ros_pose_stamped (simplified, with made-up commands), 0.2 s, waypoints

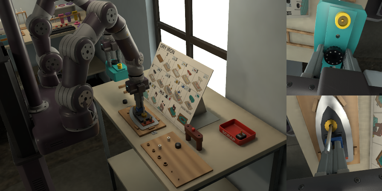R 368 -37 912, 0 0 -100, 100 0 0, 4. L 359 190 1040, 0 0 -100, -100 0 0, 42. Base. Camera -113 -1151 1664, 36 79 -51, 88 -46 -10
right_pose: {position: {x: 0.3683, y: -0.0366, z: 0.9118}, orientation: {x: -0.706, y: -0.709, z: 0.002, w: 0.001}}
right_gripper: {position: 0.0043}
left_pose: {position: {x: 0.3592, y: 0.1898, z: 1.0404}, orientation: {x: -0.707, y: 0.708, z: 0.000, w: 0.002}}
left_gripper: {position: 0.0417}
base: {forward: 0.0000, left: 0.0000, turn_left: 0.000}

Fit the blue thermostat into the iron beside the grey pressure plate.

right_pose: {position: {x: 0.3674, y: -0.0368, z: 0.9049}, orientation: {x: -0.706, y: -0.709, z: 0.000, w: 0.000}}
right_gripper: {position: 0.0003}
left_pose: {position: {x: 0.3586, y: 0.1898, z: 1.0414}, orientation: {x: -0.707, y: 0.708, z: 0.000, w: 0.002}}
left_gripper: {position: 0.0313}
base: {forward: 0.0001, left: 0.0000, turn_left: 0.000}
